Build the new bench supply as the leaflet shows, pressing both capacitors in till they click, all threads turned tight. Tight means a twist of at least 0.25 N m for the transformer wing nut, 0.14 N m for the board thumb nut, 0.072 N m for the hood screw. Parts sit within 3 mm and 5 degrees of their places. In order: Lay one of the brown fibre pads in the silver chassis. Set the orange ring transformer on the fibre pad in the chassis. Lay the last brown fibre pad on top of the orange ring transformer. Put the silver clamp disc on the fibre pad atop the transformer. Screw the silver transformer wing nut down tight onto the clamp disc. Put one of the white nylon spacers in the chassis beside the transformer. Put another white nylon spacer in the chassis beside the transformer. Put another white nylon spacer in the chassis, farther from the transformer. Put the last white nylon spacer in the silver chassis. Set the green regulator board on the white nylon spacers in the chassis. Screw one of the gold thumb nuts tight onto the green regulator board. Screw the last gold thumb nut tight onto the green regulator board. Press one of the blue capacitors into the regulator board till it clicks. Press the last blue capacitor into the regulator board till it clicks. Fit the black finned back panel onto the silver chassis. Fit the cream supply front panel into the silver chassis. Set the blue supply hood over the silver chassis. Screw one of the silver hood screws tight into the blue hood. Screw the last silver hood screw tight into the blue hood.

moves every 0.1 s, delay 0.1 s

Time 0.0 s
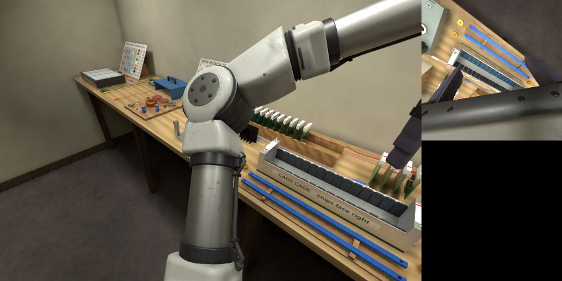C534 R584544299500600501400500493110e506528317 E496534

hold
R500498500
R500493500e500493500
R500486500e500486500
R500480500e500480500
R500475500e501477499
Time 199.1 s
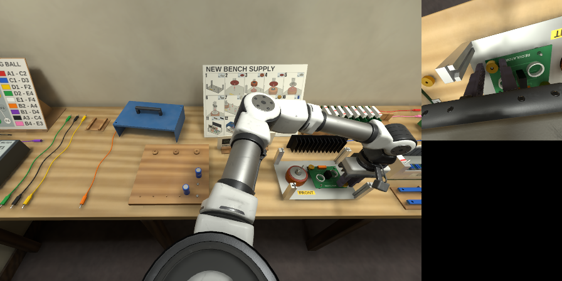C548 R620644327500600501400500493026e530571333 E500548

R500500500500441500500
R500500500500441500500
R500500500500441499500
R500500500500441499500
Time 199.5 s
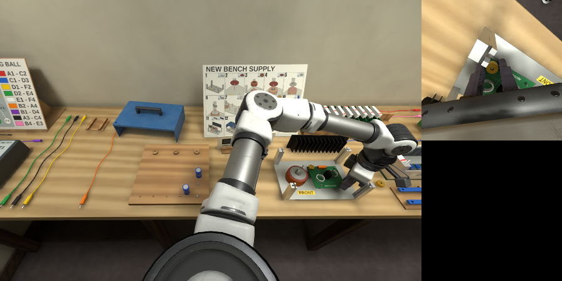C548 R620644327499600501437501422026e531569333 E500548

R500500500500441500500
R500500500500441500500
R500499500500441500500
R500500501500441500500
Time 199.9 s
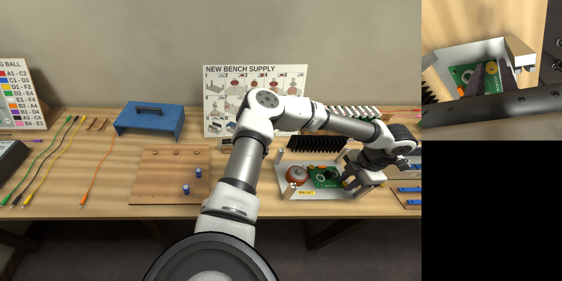C548 R620644327500600501514501401026e531568333 E500548

R500500500500442500500
R500500500500442500500
R500499500500441500500e499498500
R500500500500441500500
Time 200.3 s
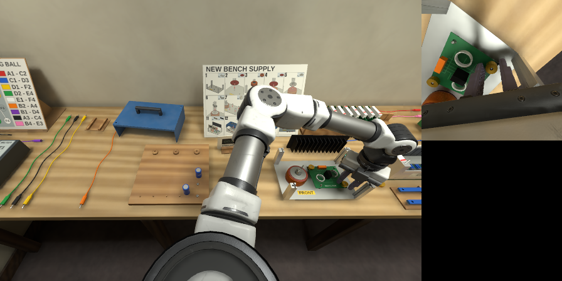C548 R620644327499600501587501451026e531565332 E500548

R500501500500441500500
R500500500500441500500
R500500500500441500500
R500500499500445500500
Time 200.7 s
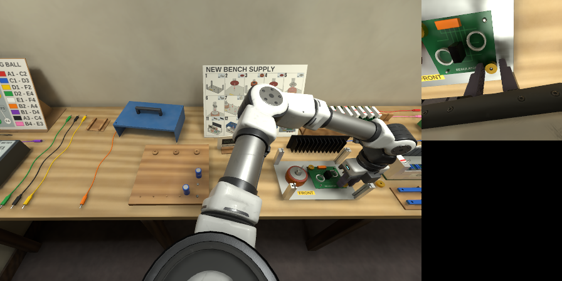C548 R620645327500600501598500520026e532564332 E500548

R500500500500464500500
R500500500500485500500
hold
R500500500500500500474
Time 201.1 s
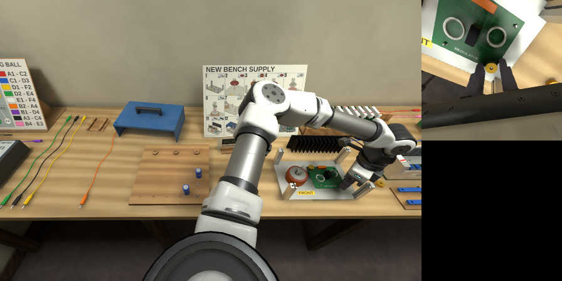C548 R620645327500600501574500567026e532563332 E500548

hold
hold
hold
hold
hold
